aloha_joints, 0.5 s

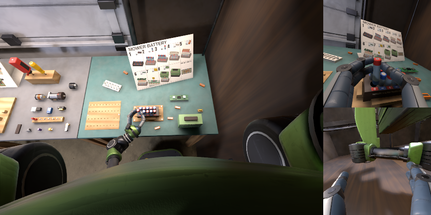R joints 0 -60 99 2 109 0, -3 -227 1275, -13 -2 99, -99 3 -13, 126, tips 0 -75 146, 12 74 147, -12 74 147. L joints 6 -24 77 109 -73 -37, 397 95 973, 95 -32 1, -32 -94 10, 12, tips 0 15 144, 12 -15 146, -12 -14 146. Torso joints 814. Base. Head -7 68. Camera 83 -7 1794, 37 -4 -93, -12 -99 0
[0.101, -0.424, 1.350, 1.908, -1.266, -0.644, 0.10, 0.000, 0.015, 0.144, 0.012, -0.015, 0.146, -0.012, -0.014, 0.146, 0.000, -1.046, 1.720, 0.032, 1.901, 0.004, 1.00, 0.000, -0.075, 0.146, 0.012, 0.074, 0.147, -0.012, 0.074, 0.147, 0.814, 0.000, 0.000, 0.000, -0.120, 1.191]

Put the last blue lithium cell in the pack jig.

[0.085, -0.405, 1.333, 1.898, -1.247, -0.645, 0.00, 0.000, 0.007, 0.141, 0.012, -0.009, 0.144, -0.012, -0.003, 0.142, 0.000, -1.046, 1.720, 0.032, 1.901, 0.004, 1.00, 0.000, -0.075, 0.146, 0.012, 0.074, 0.147, -0.012, 0.074, 0.147, 0.814, 0.000, 0.000, 0.000, -0.121, 1.189]
